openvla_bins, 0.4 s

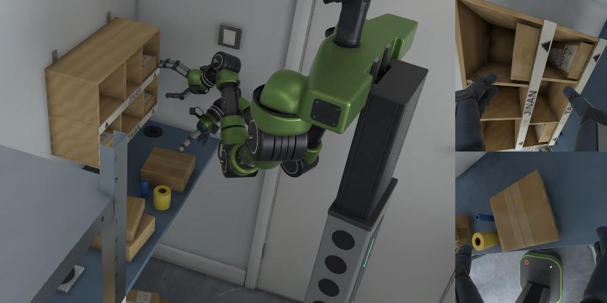R -136 -13 2090, -56 75 35, 35 -17 92, 126, tips 0 -98 130, 12 98 131, -12 99 131. L -209 -244 1978, -95 -9 30, 12 78 61, 107, tips 0 62 146, 12 -62 147, -12 -62 147. Base. Camera 1320, 11 -81 -57

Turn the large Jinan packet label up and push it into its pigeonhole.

78 132 125 166 131 82 255 128 128 128 128 128 128 128 128 128 134 165 78 167 151 99 216 128 128 128 128 128 128 128 128 128 128 128 128
